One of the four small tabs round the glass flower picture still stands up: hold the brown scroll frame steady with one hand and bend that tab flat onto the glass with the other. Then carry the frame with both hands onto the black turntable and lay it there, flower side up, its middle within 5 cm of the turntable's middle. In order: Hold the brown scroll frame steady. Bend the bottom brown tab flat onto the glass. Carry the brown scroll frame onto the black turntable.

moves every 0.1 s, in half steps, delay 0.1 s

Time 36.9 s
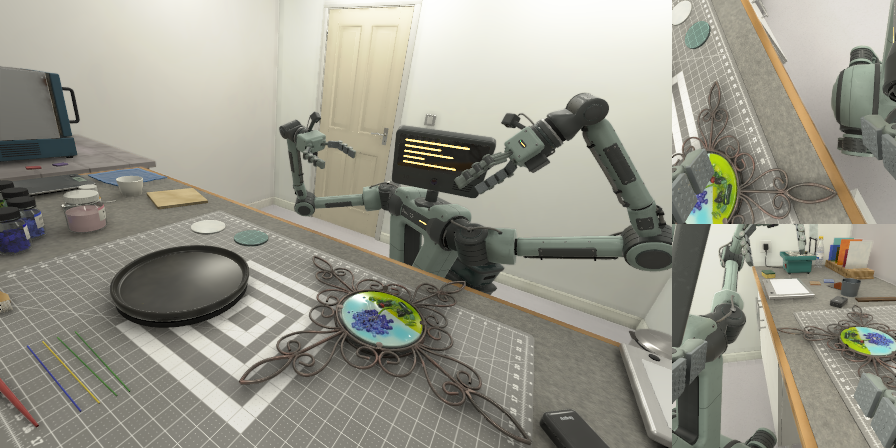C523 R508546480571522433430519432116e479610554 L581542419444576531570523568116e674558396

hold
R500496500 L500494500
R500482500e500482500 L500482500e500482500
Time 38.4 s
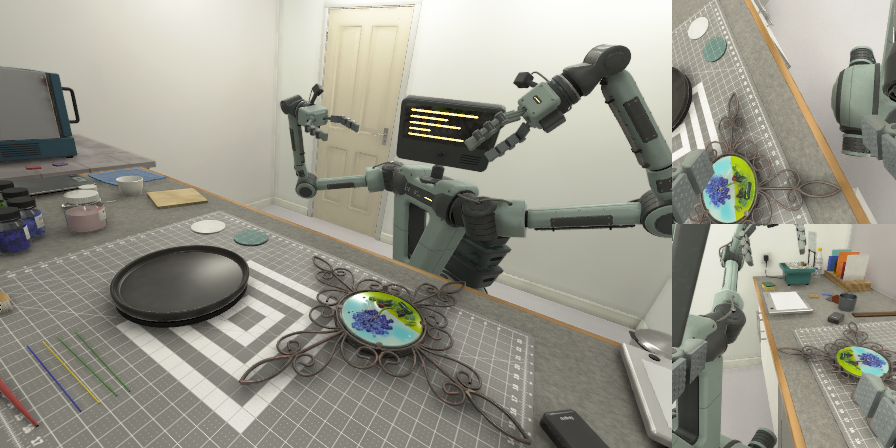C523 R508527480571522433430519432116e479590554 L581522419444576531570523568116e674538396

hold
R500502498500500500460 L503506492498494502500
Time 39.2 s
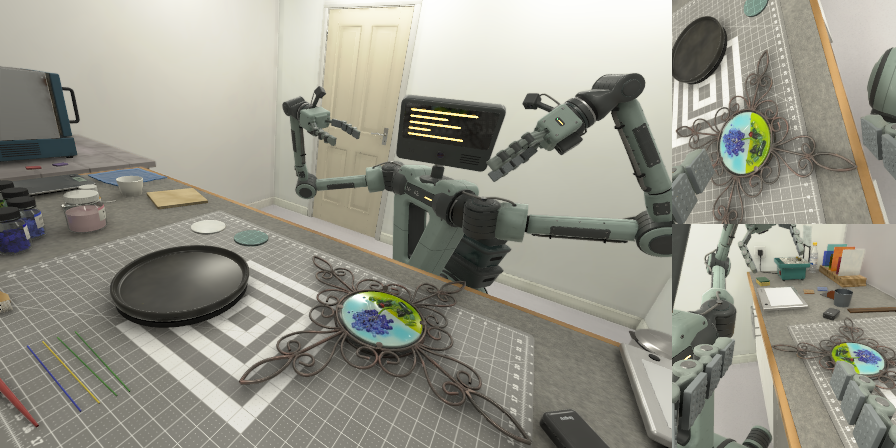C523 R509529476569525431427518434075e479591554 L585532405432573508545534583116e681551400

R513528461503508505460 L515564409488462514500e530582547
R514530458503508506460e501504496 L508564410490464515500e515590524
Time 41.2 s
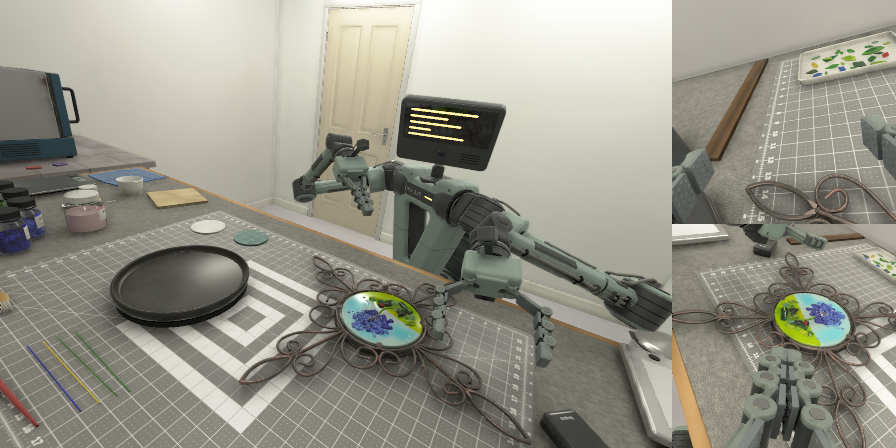C523 R527565424532551420406505466000e479589532 L560576328476538411404506529116e655577371

R516534456503508505500 L483524508529456508500
R516536458503508505500 L490524515528460504500
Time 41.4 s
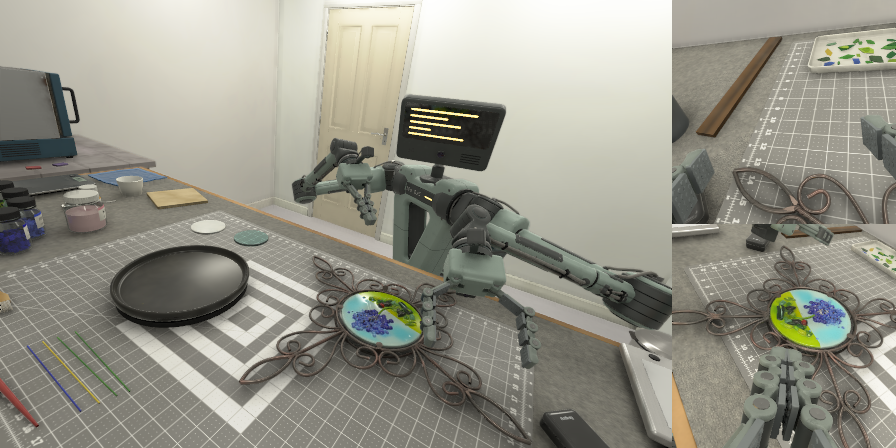C523 R529569419529552420405504469000e479589528 L558578329489548413401500512116e645570365

R514536459501506504500 L496524518524468503500
R515532462501504504500 L500522514520476503500
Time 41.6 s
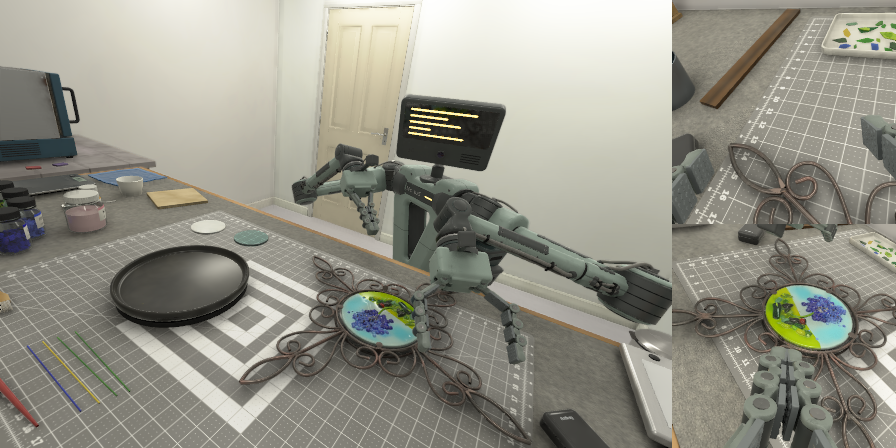C523 R530572416527553420405503470000e479589526 L557581330498554416400499502116e641568363

R515530464501504504500 L500518512516482500500
R513526467501504504500e502502484 L500518512514486500500e481480493
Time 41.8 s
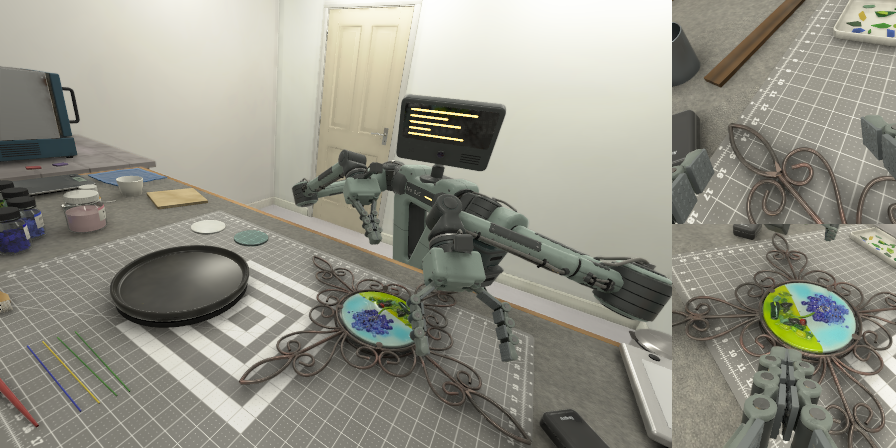C523 R532576411525554420404502472000e480590523 L557583332504559420400498494116e636565361

R510522473502504502500e508506475 L502516512512488502500e486474498
R507516479502504502500 L503512510512486502500e488474498
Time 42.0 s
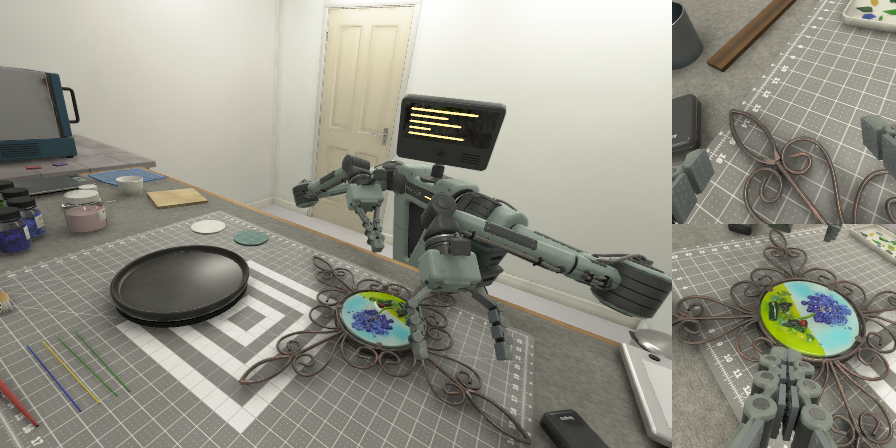C523 R533579408523555420404501473000e481589520 L557585333508563423401499488116e634563361

R506514485 L505512511514486500500e490474499
R503508490500502500500 L503512510512488500500e492476499
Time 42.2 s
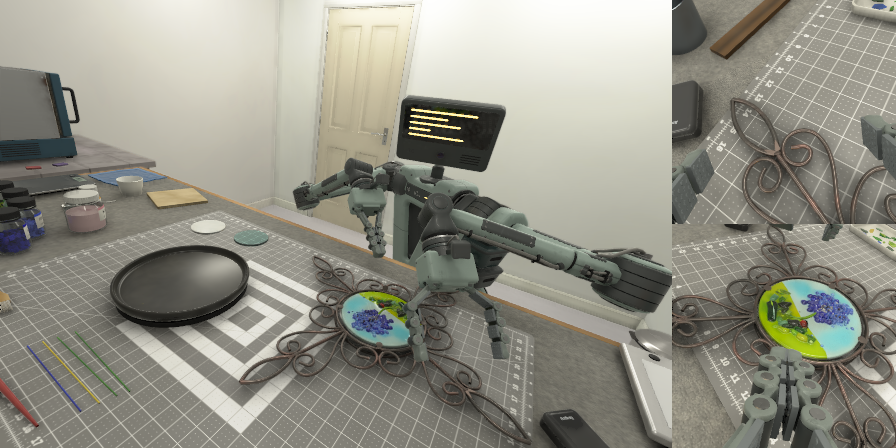C523 R534581405521556420403500475000e482591516 L558586335513568427402499482116e632559360

R503506494 L501512510508490501500e490478501
R501504496 L499506506506494501500
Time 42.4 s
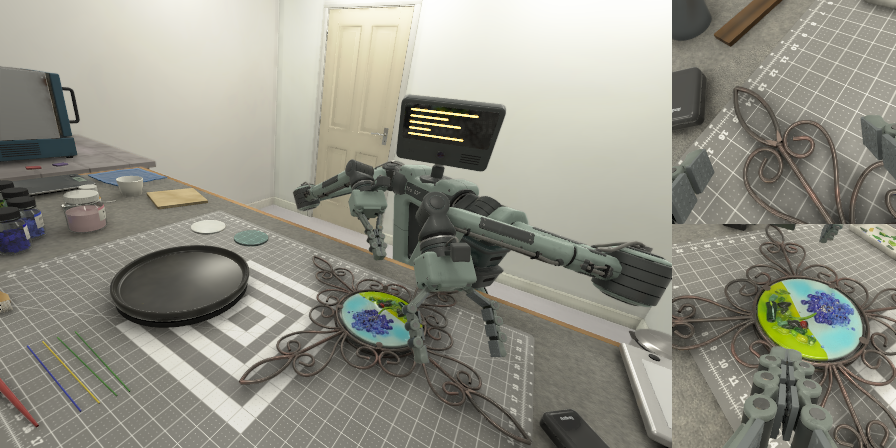C523 R534582405521556420403500475000e483591516 L558588336516570430402500478116e631557360

hold
L502500500
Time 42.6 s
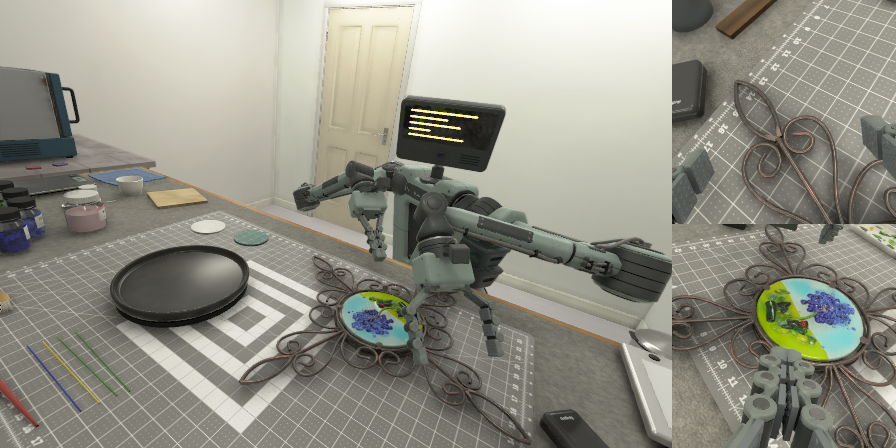C523 R534582404521556420403500475000e483591516 L558588336516571431403500477116e631556360

hold
L500502500
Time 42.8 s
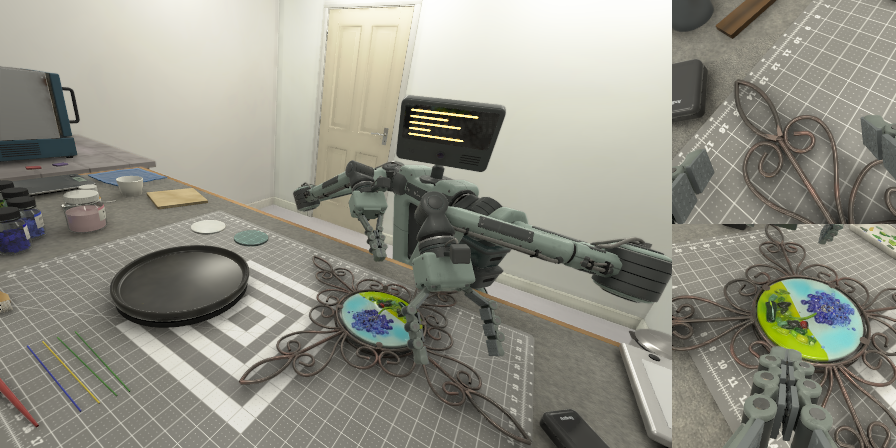C523 R534582404521556419403500475000e483591516 L558588336516571431403500477116e631556360

R500502498 L500506498
R501504496 L501512496
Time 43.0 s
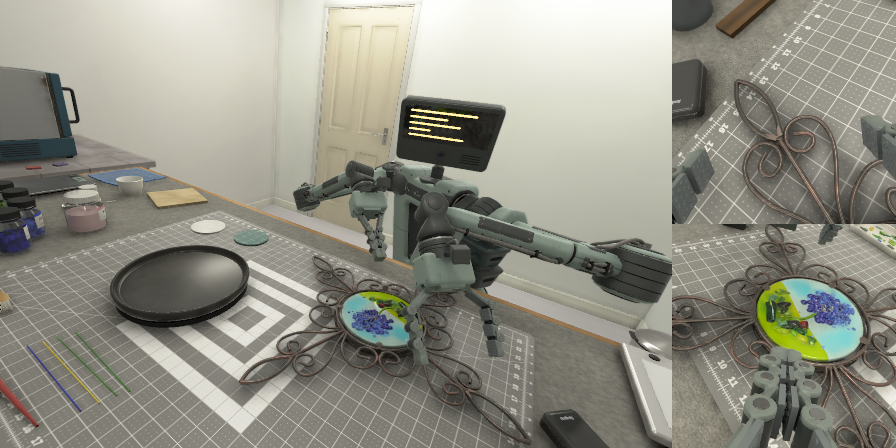C523 R534582404521556419403500475000e483591516 L558588336516571431403500477116e631556360

R503508492 L503522496
R504514488 L503528496
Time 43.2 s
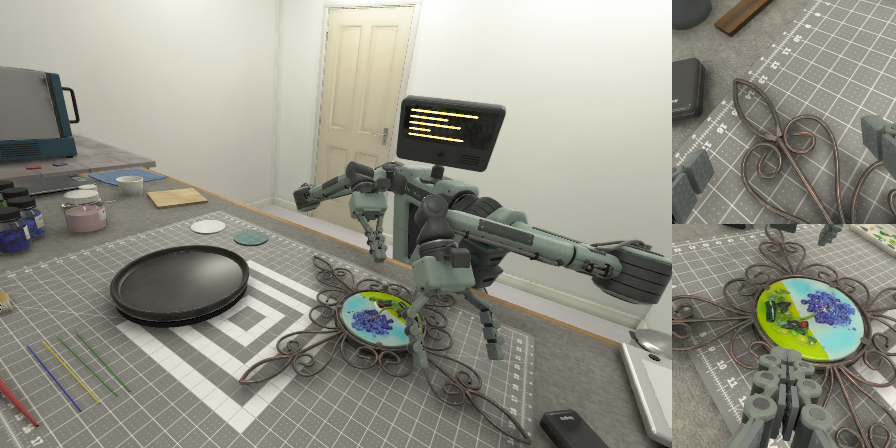C523 R535583404521556420403500475000e483592515 L558591335516571431403500477116e631558360

R506518485 L501528496
R506522483 L500526498500498500460e498512498
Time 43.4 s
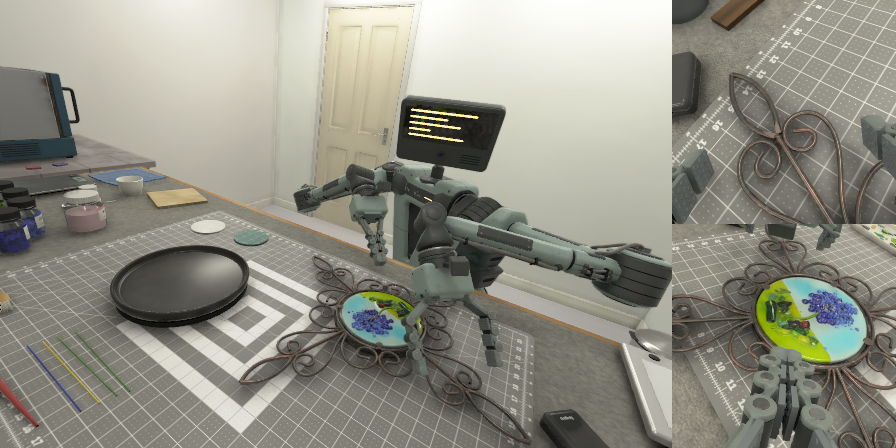C523 R535585402521556420403500475000e484593514 L558594335516571431403500477116e632559360

R506522483 L500520500500498500460e498512498
R504518484500500502500 L500516500500500500460
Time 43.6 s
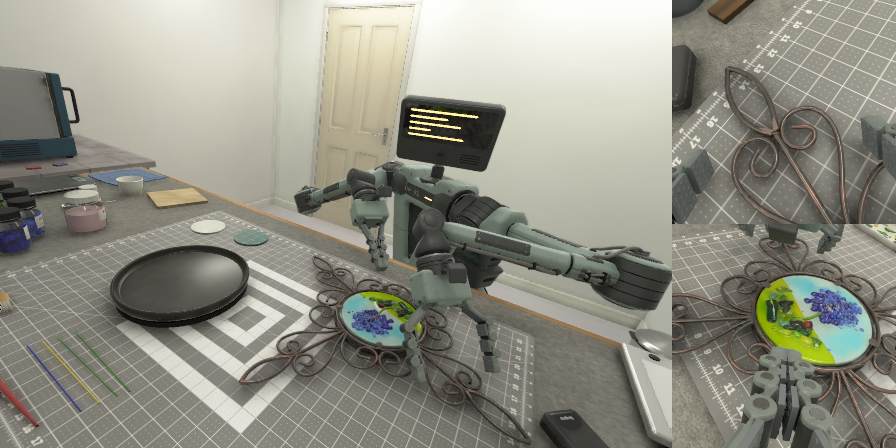C523 R536587400521556420403500475000e484593514 L559596335517571431403500476116e631560360

R504514488 L500508500
R503510490
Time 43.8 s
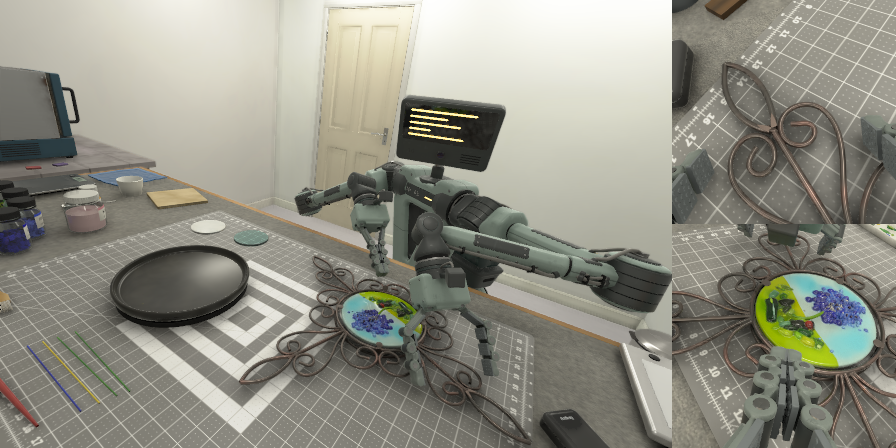C523 R536589398521556420403500475000e485594512 L558597335517571431403500477111e632561360

R503510490 L500500500500500500460
R503510490 L500500500500500500460
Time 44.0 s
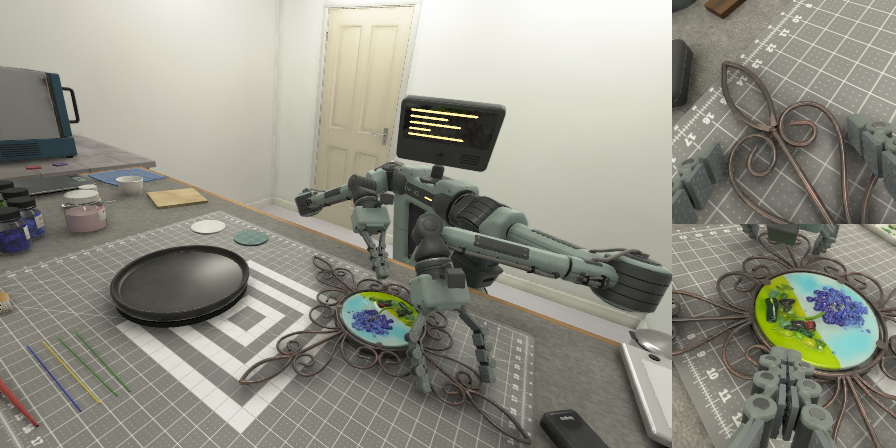C523 R537590398520556419403500475000e485595512 L559597335517571431403500477093e632561360

R503508490 L500500500500500500460
R501508490 L500500500500500500490
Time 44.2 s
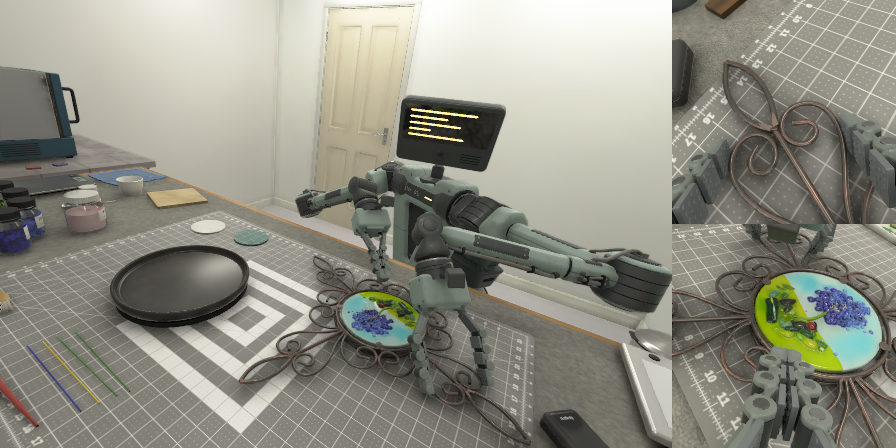C523 R537591397520556419403500475000e486595511 L559597335517571431403500476090e632561360

R501506490 L500500500500500500490
R504504486 L500500500500500500490
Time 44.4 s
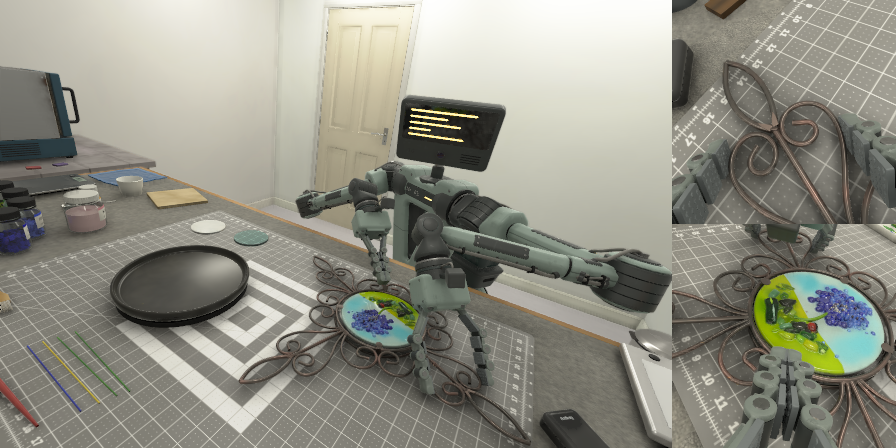C523 R537592395521556420403500475000e486596510 L559597335517571431403500476090e632561360

R504502484
R504504482
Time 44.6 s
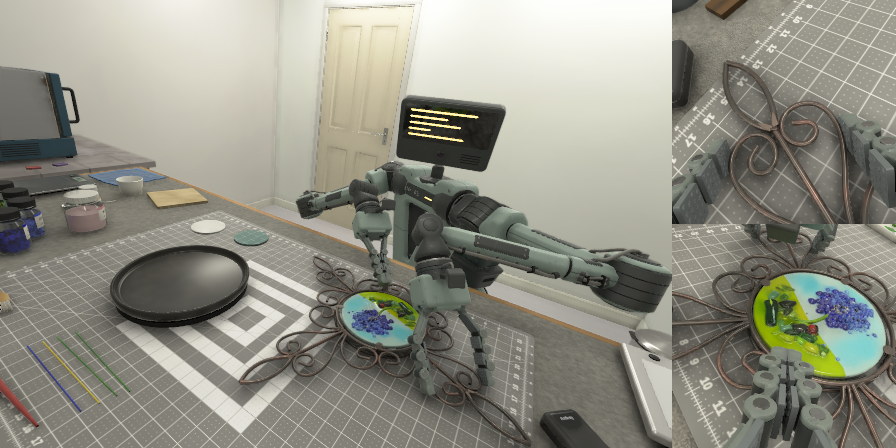C523 R537591394520556420403500475000e486595509 L559597335517571431403500476090e632561360

R503504478
R504506474
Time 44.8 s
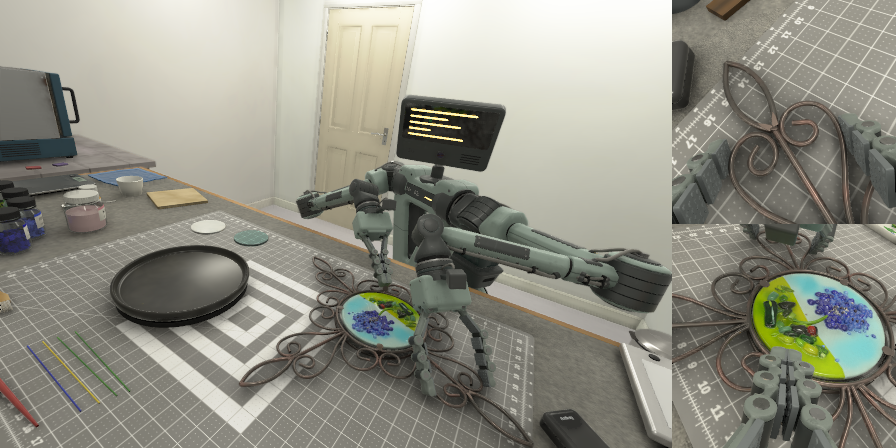C523 R537591393520556420403499475000e487595509 L559597334517570431403500476090e632561360

R504510472
R506510475
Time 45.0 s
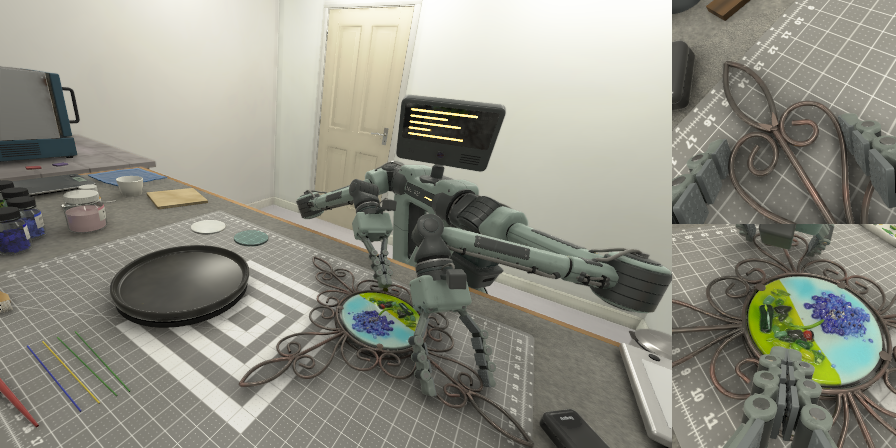C523 R537591391520556420403499475000e487595507 L559597334517570431403500476090e632561360

R503508476
R503508478
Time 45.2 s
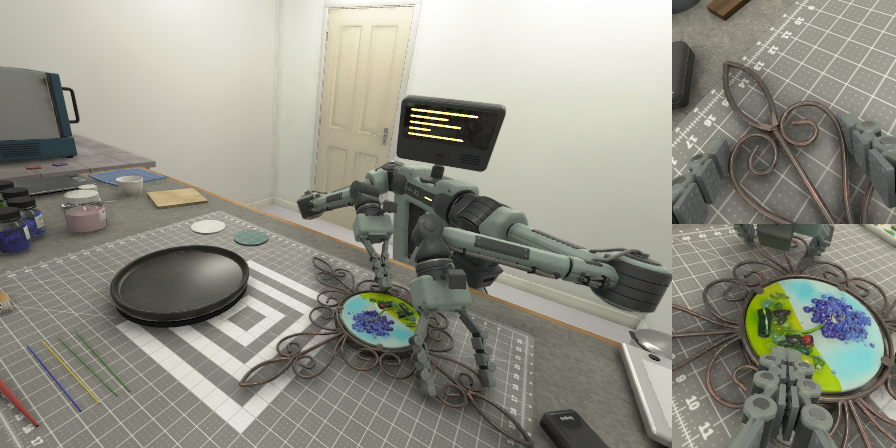C523 R538591389520556420403500475000e488595505 L559597334517570431403500476090e632561360

R500506488
R498496500
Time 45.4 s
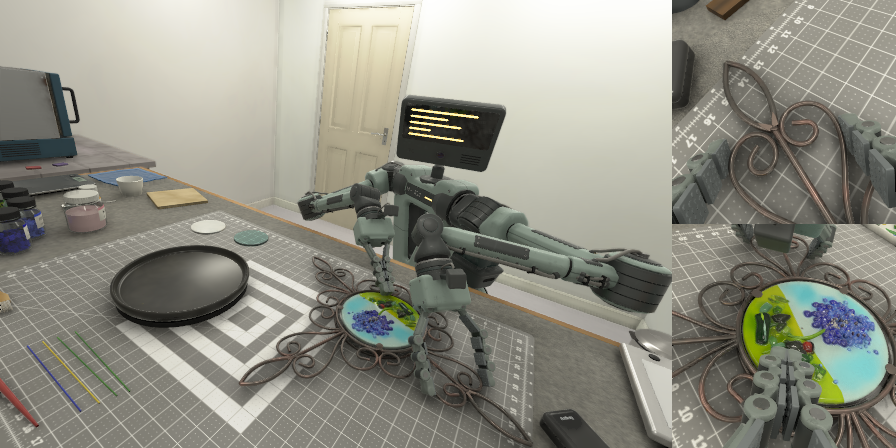C523 R538592387520556420403500475000e489595504 L559597335517571431403500476090e632561360

R499490508
R496488514
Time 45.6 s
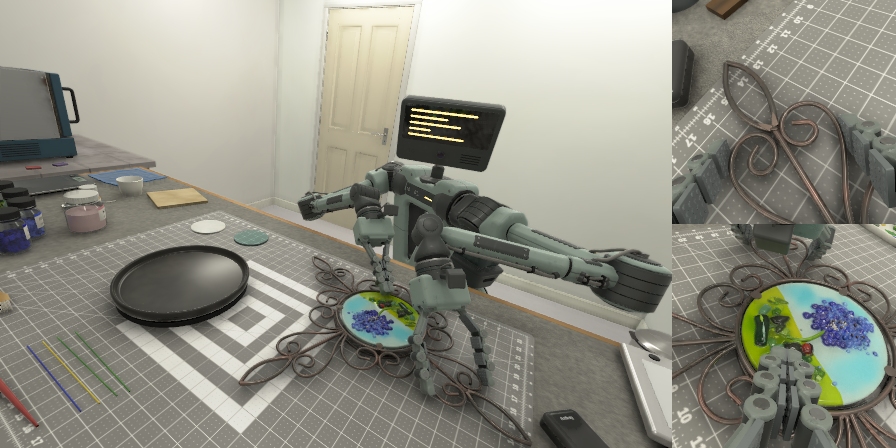C523 R538592387520556420403500475000e489595504 L559597335517571431403500476090e631561360

R496488516
R496492516
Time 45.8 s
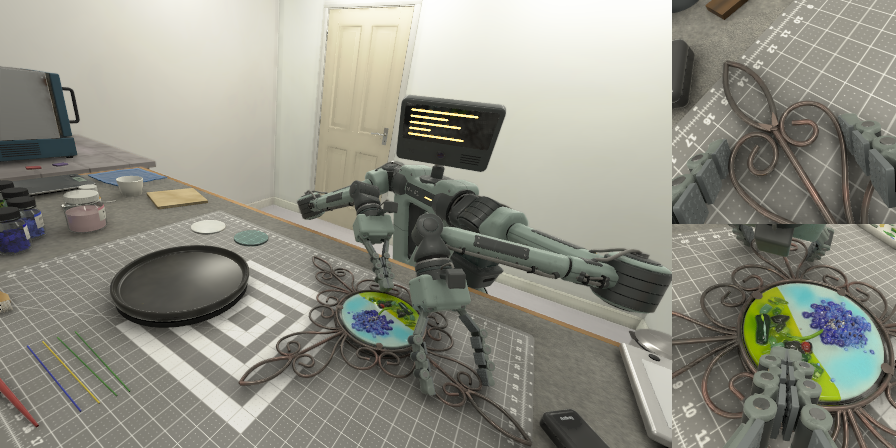C523 R537590389520556420403500475000e488594505 L559597335517571431403500476090e631561360

R497496510
hold
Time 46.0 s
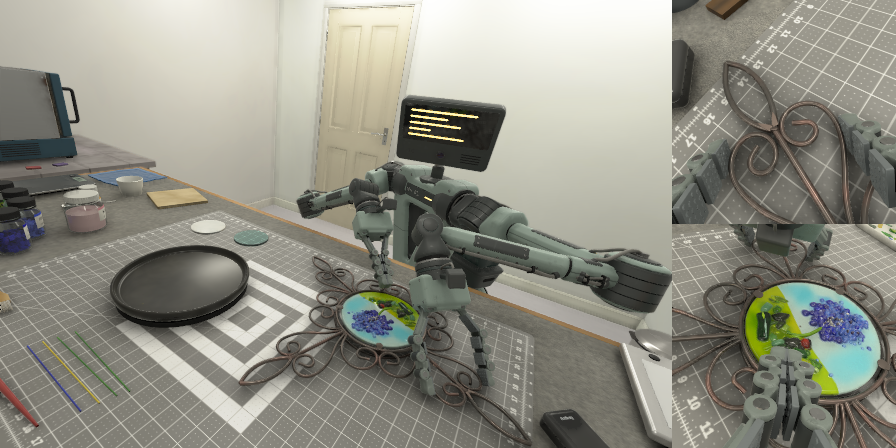C523 R537590391520556419403500475000e487594506 L559597335517571431403500476090e631561360

hold
R502504498
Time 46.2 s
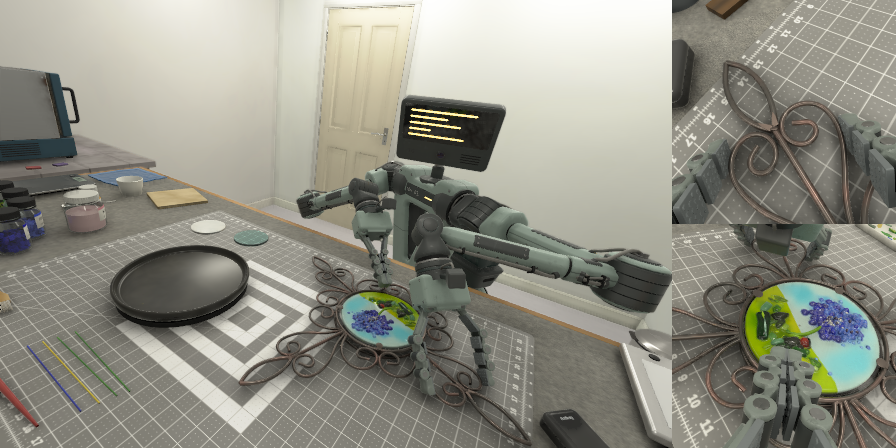C523 R537590391520556419403500475000e487594506 L559597335517571431403500476090e631561360

R503506496
R503510494
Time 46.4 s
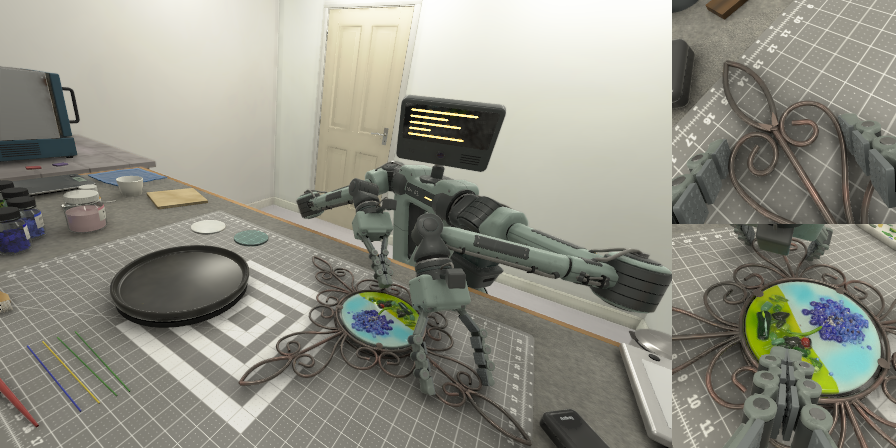C523 R537590390520556420403500475000e487594506 L559597335517571431403500476090e631561360

R503514492
R503516492
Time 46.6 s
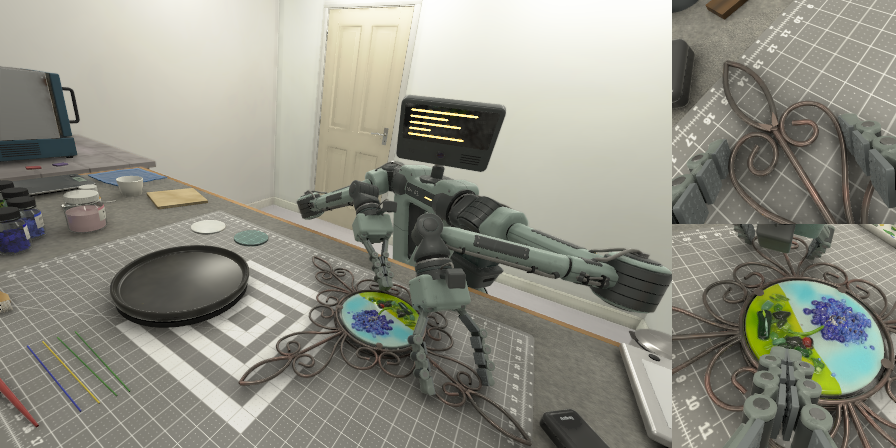C523 R537591390521556420403500475000e488595506 L559597335517571431403500476090e631561360

R501522492
R501530492
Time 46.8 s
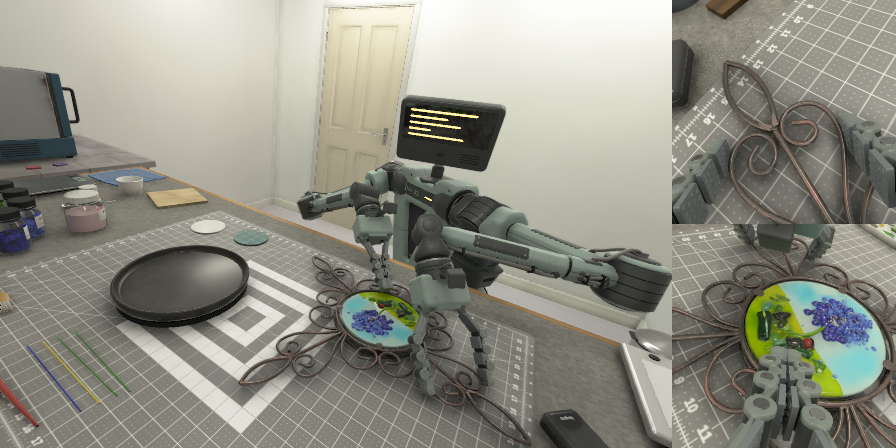C523 R538592389520555419403499475000e488595506 L559597335517571431403500476090e631561360

R501534496
R498536500
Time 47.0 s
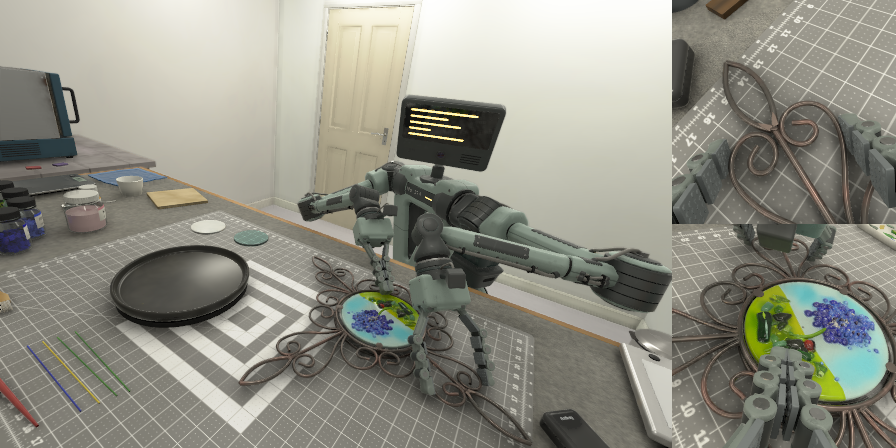C523 R538593388521554418403499475000e488596506 L559597335517571431403500476090e631561360

R497538504
R498540502
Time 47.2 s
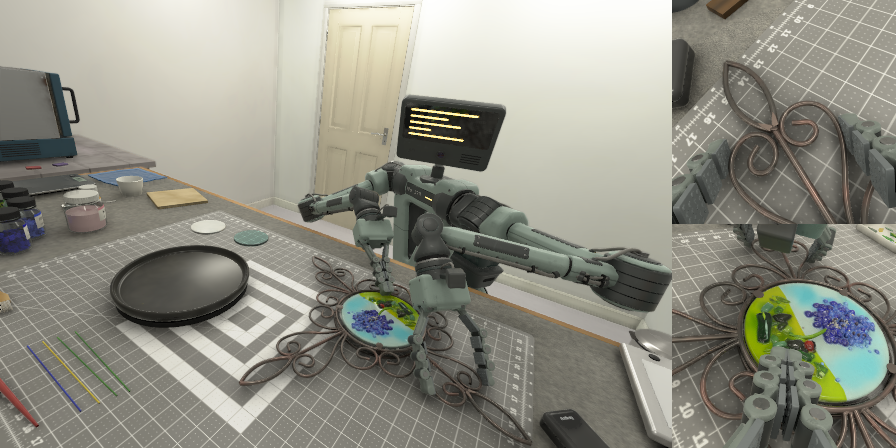C523 R538593388521552417403499475000e488598507 L559597335517571431403500476090e631560360

hold
R498540502512500500500
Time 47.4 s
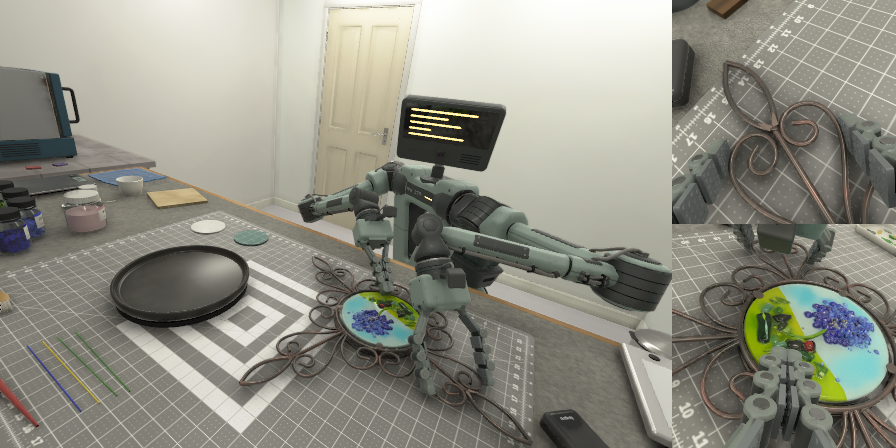C523 R538593388521552417403499475000e489598507 L559597335517571431403500476090e631561360

hold
hold
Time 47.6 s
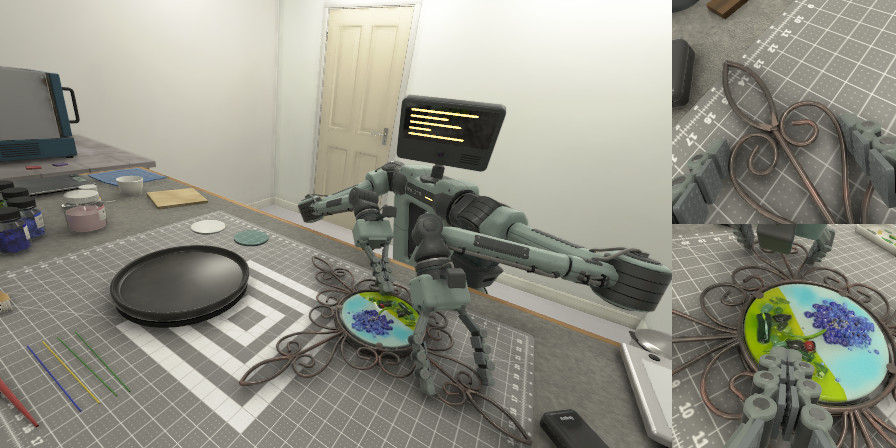C523 R538593388521552417403499475000e489598507 L559597335517571431403500476090e631561360

R498548502
R498554502
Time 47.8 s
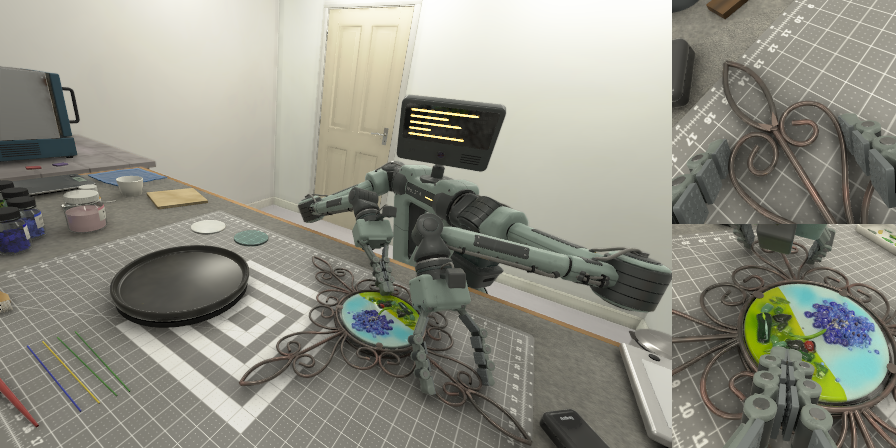C523 R538593388521552417403499475000e489598507 L559597335517571431403500476090e631561360

R498556502
hold
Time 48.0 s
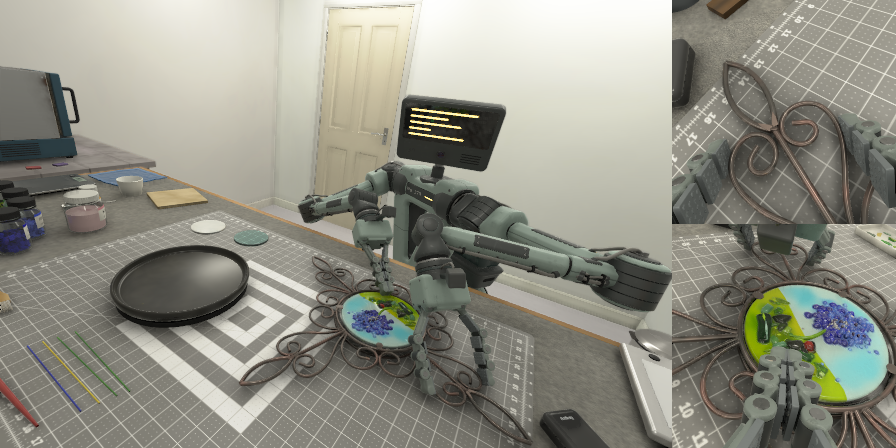C523 R538593388521550416403499475000e489599507 L559597335517570431403500476090e631561360

hold
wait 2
R498540502
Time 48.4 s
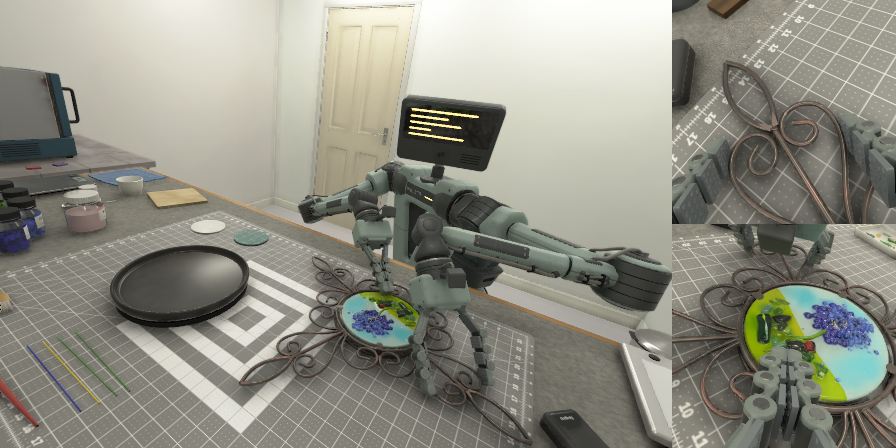C523 R538593388521550416403499475000e489599507 L559597335517570431403500476090e631561360

R498522502
R497506504
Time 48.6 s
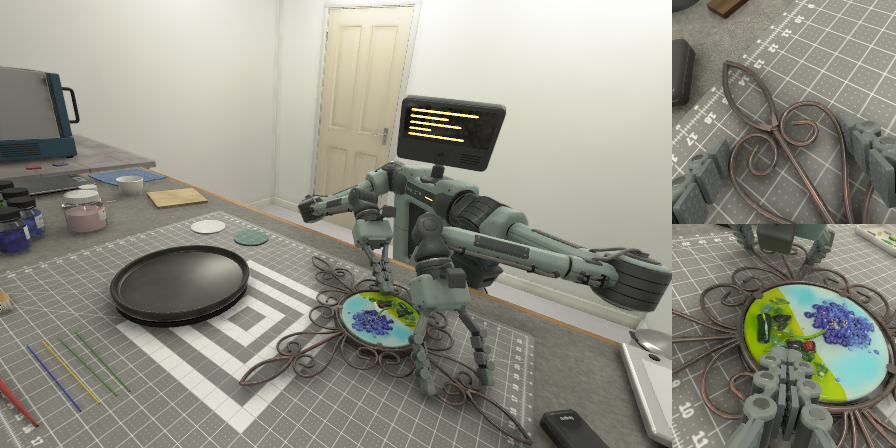C523 R538593388521553418403500475000e488597506 L559597335517571431403500476090e631561360

R497492506
R497486510
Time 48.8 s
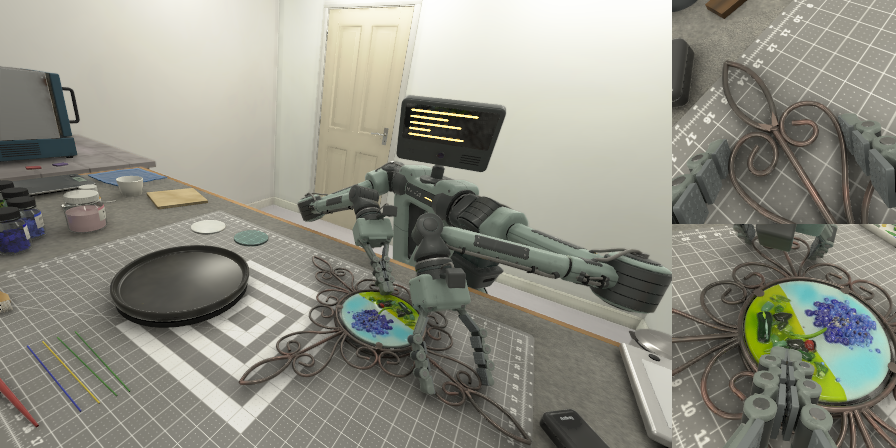C523 R538593389521555419403500475000e488596506 L559597335517571431403500476090e631561360

R496486512
hold
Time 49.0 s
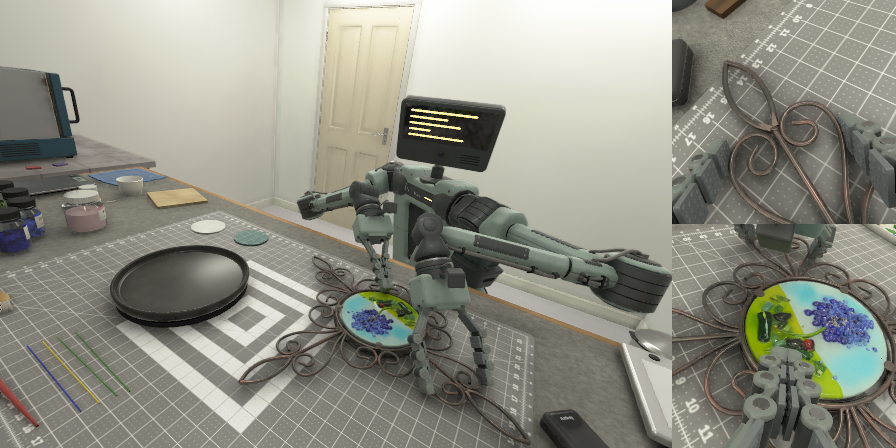C523 R537591390521556420403500475000e488594506 L559597335517571431403500476090e632561360

hold
hold
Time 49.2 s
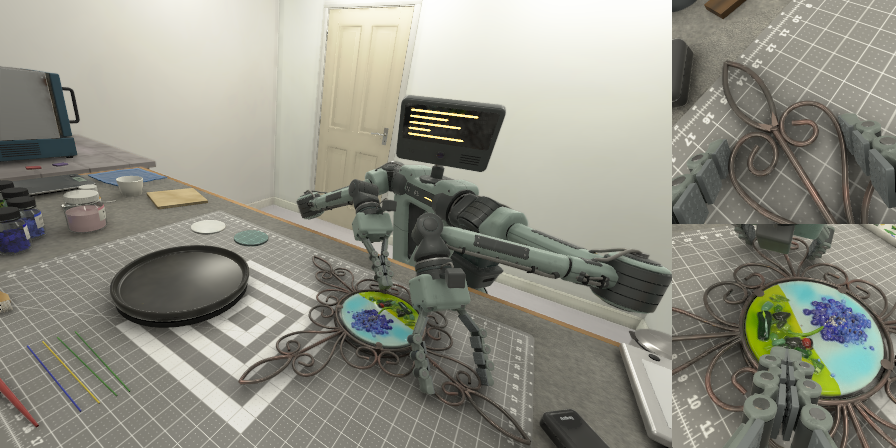C523 R537591390521556420403500475000e487594506 L558597335517571431403500477090e632561360

R502506502
R501512504
R500516502
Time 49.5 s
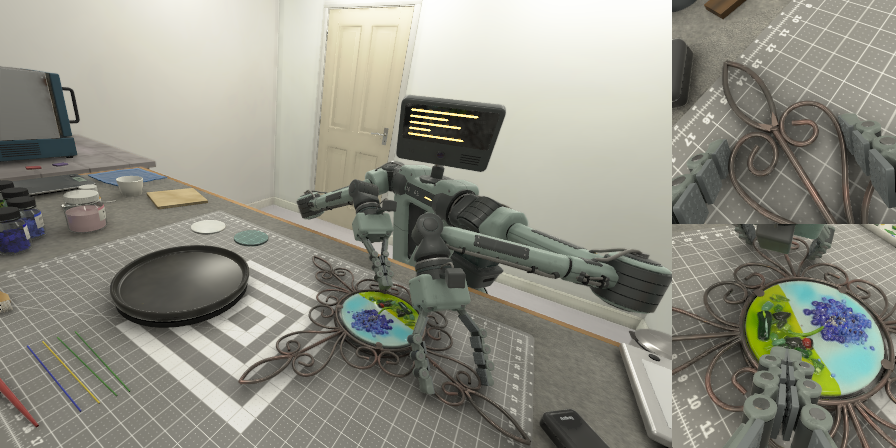C523 R537591391521556420403500475000e487595507 L558597335517571431403500477090e632561360

R500518500
R500524500
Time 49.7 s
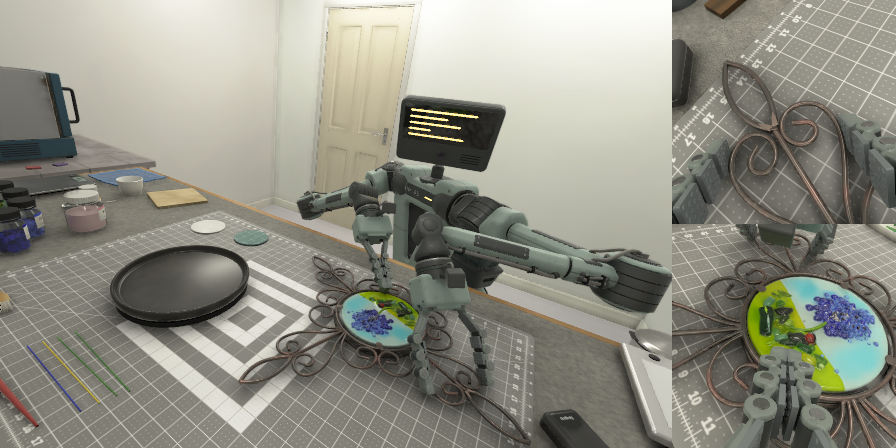C523 R537592391521556420403500475000e488596507 L559597335517571431403500477090e632561360

R500534500502502500500
R500542500
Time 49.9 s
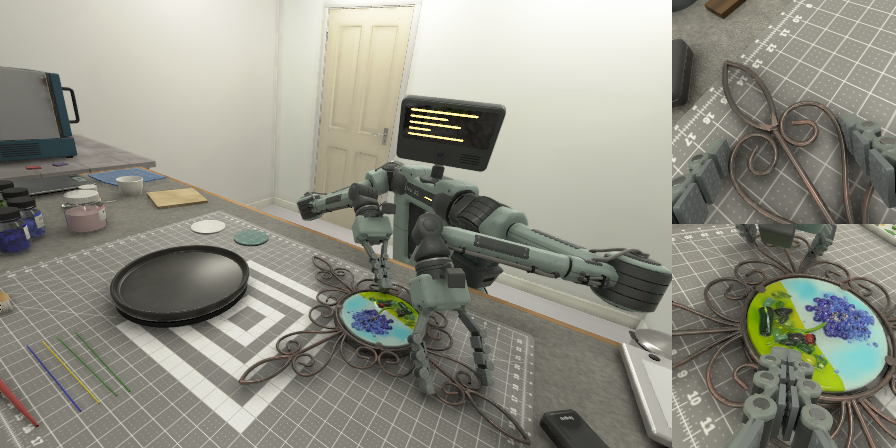C523 R537592391521554419403500475000e488596507 L559597335517571431403500476090e632561360

R500548498
hold
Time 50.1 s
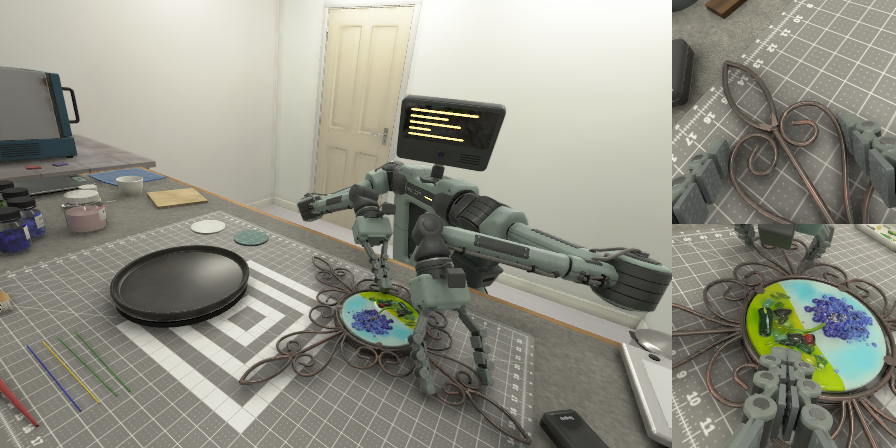C523 R537593391520552417403499476000e488598508 L559597335517571431403500476090e632561360

R500548498
hold
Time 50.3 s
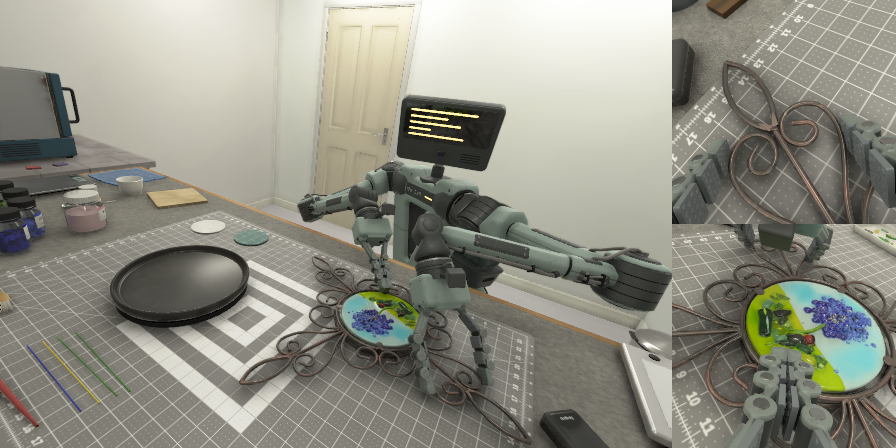C523 R537593391520551416403499476000e488599509 L559597335517571431403500476090e631561360

hold
R498540498
R498528498
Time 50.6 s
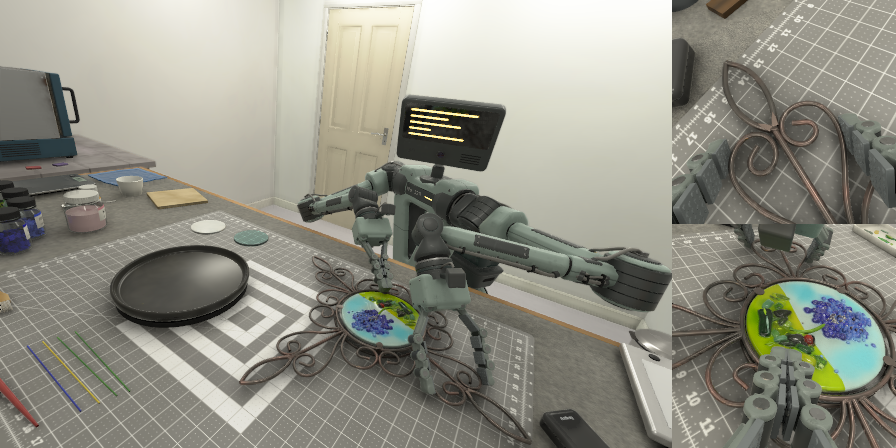C523 R537593391520551416403499476000e488599509 L559597335517571431403500476090e631561360

R498506500
R495480503510500501540
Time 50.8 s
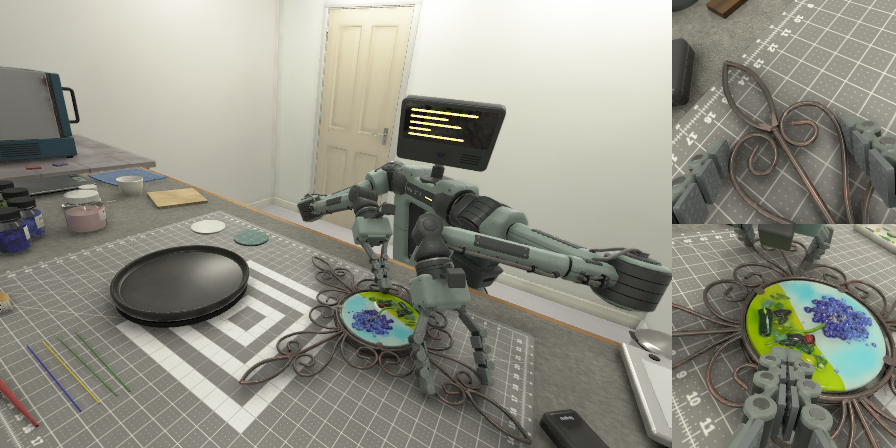C523 R537593391521553417403499475000e488598508 L559597335517571431403500476090e631561360

R482456514506496501540
R468444524504490503540
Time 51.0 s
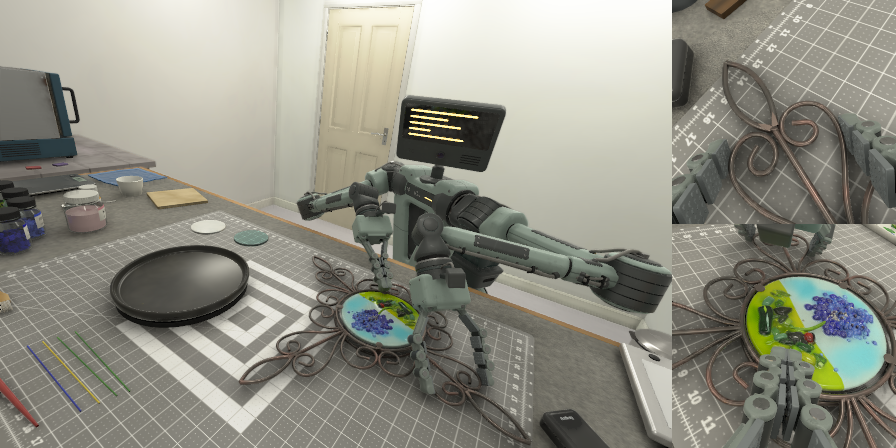C523 R537591391520556420403500476000e487595507 L559597335516571431403500477090e632561360

R446466539508484503540
R428488551512480504540
